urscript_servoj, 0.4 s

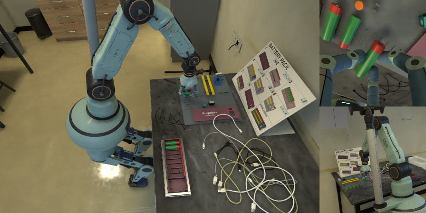R joints -12 17 120 -3 32 104, 378 88 70, 1 1 -100, 0 -100 -1, 21, tips 0 -21 146, 14 10 145, -15 9 145. Torso joints 185. Base. Camera 213 -659 880, 1 64 -77, 100 -6 -5
servoj([-0.2089, 0.2990, 2.0994, -0.0579, 0.5514, 1.8202])
rq_move(217)
set_thumb([0.000, -0.021, 0.146])
set_index([0.014, 0.010, 0.145])
set_middle([-0.015, 0.009, 0.145])
set_torso([0.185])
set_base([0.000, 0.000, 0.0000])

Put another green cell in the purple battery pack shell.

servoj([0.0823, 0.1725, 2.2453, 0.2049, 0.5202, 1.3084])
rq_move(243)
set_thumb([0.000, -0.017, 0.144])
set_index([0.013, 0.006, 0.144])
set_middle([-0.013, 0.006, 0.144])
set_base([0.000, 0.000, -0.0001])
